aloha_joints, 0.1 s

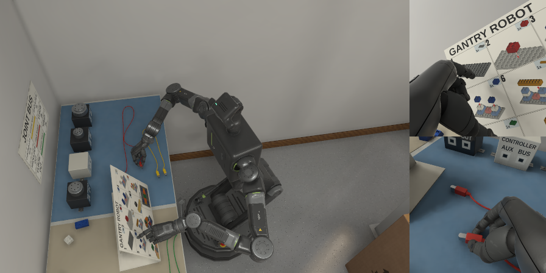R joints 29 67 -39 125 -136 56 -102, 440 -231 18, 8 46 -88, 97 -24 -4, 0, tips 15 36 124, 16 58 125, 7 45 62, -10 43 56, -22 42 51. L joints 67 70 -66 124 -157 48 -105, 538 245 166, 54 -20 -82, -84 -1 -55, 72, tips 15 13 123, 15 -105 123, 6 -44 74, -10 -40 66, -21 -39 60. Torso joints 278. Base. Camera 606 848 1652, -28 -54 -79, -90 43 3
[1.168, 1.218, -1.148, 2.164, -2.738, 0.836, -1.824, 0.75, 0.015, 0.013, 0.123, 0.015, -0.105, 0.123, 0.006, -0.044, 0.074, -0.010, -0.040, 0.066, -0.021, -0.039, 0.060, 0.510, 1.167, -0.679, 2.190, -2.371, 0.978, -1.786, 0.00, 0.015, 0.036, 0.124, 0.016, 0.058, 0.125, 0.007, 0.045, 0.062, -0.010, 0.043, 0.056, -0.022, 0.042, 0.051, 0.278, 0.000, 0.000, 0.000]

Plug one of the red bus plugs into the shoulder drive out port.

[1.168, 1.218, -1.148, 2.164, -2.738, 0.836, -1.824, 0.75, 0.015, 0.012, 0.122, 0.015, -0.106, 0.123, 0.007, -0.043, 0.075, -0.011, -0.040, 0.067, -0.021, -0.039, 0.060, 0.510, 1.167, -0.679, 2.190, -2.371, 0.978, -1.787, 0.00, 0.016, 0.044, 0.122, 0.017, 0.050, 0.123, 0.007, 0.045, 0.062, -0.010, 0.043, 0.056, -0.021, 0.041, 0.051, 0.278, 0.000, 0.000, 0.000]
